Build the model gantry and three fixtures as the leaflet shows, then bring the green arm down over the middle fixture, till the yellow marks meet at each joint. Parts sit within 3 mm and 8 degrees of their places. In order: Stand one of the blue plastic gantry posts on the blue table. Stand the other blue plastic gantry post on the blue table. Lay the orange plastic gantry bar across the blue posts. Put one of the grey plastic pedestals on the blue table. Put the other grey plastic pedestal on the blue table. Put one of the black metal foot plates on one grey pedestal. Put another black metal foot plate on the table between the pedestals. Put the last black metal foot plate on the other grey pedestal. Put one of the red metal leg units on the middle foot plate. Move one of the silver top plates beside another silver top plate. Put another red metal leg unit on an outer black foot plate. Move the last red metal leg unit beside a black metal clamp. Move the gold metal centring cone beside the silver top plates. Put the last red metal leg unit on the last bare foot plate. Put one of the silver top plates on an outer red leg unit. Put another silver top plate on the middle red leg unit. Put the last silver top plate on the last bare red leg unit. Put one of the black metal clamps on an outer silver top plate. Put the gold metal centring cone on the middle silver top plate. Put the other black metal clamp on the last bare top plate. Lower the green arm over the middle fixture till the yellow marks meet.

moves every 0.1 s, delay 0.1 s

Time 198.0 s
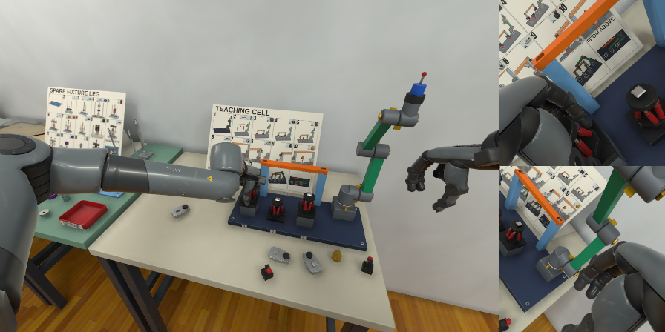C533 R590572336500600500490500600043t517517623i526576625m506576624r487540567e626564237 L502615385503600503464504407036t516482623i525431625m506428624r486457556e416543314 E517533

Lt500505500i501493500m500495500r500501502
Lt501509500i501487500m500489500r500501505
Lt501506500m500491500r500503506
Lt501502500m500496500r500502506
L500498500t500499500i500499500r500501505
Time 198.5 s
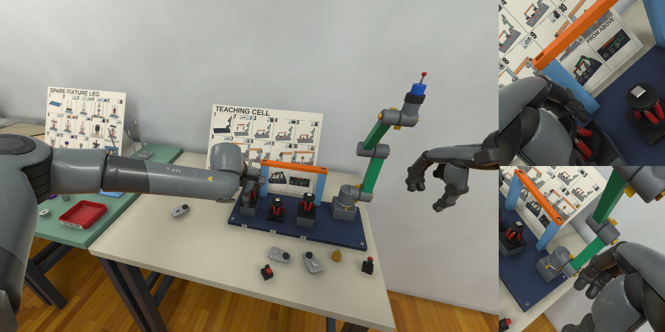C533 R590572336500600500490500600043t517517623i526576625m506576624r487540567e626564237 L502615385503600503464504407054t517489623i527420625m506418624r487459561e416543314 E517533

L500489500m500501500r500500504
L500478499
L503466495500502500500
L508459490500504501500
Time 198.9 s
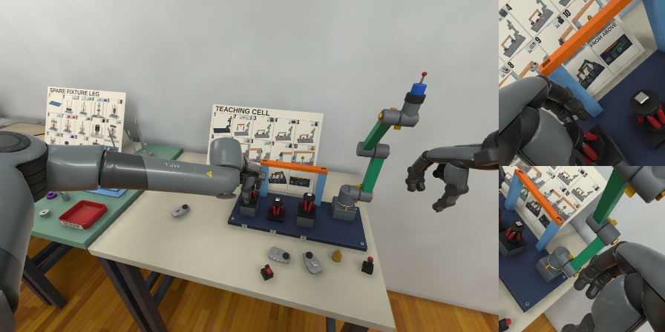C533 R590572336500600500490500600043t517517623i526576625m506576624r487540567e626564237 L502610385503600503464504407053t517489623i527419625m506418624r487460566e415541313 E517533

L520469477500509501500e503482498
L531487464499515501500
L536503459499520501500
L536513459499523501500
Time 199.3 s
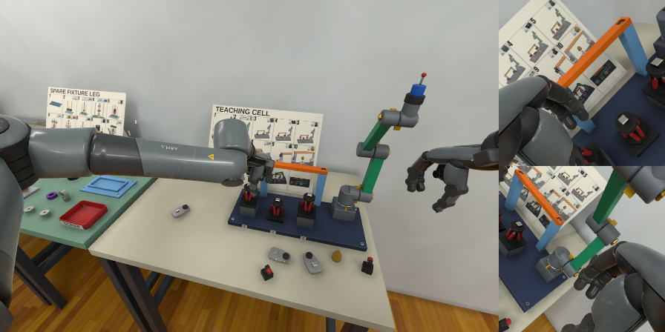C533 R590572336500600500490500600043t517517623i526576625m506576624r487540567e626564237 L510598376503600502451503413053t517489623i527419625m506418624r487460566e416535312 E517533

L536522459499525501500
L535525460499525501500e514508509
L534527460499525501500e518508510
L533526461500524500500e520509510
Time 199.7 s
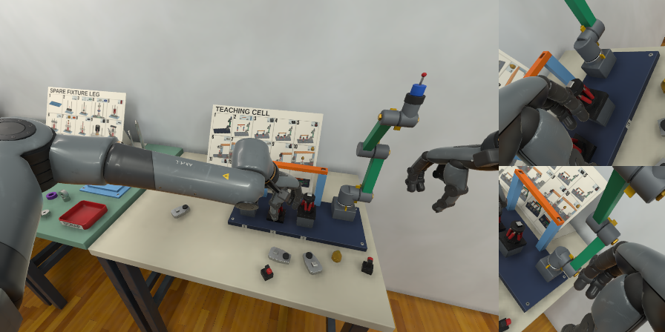C533 R590572336500600500490500600043t517517623i526576625m506576624r487540567e626564237 L526606358501600501424501436053t517489623i527419625m506418624r487460566e421538316 E517533

L531524464500520500500
L527521469500515500500
L521516476499510500500
L514511483499506500500
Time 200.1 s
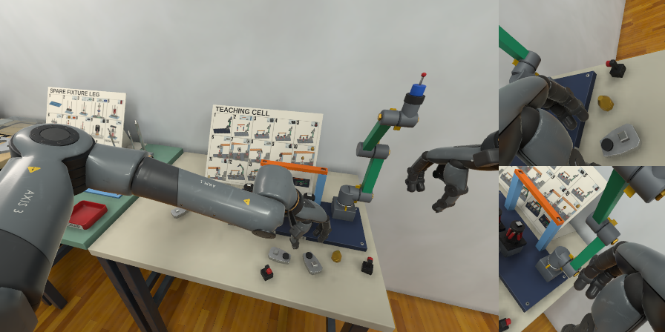C533 R590572336500600500490500600043t517517623i526576625m506576624r487540567e626564237 L539617342500600501408500462053t517489623i527419625m506418624r487460566e430543320 E517533

L507506491500503500500
hold
hold
hold
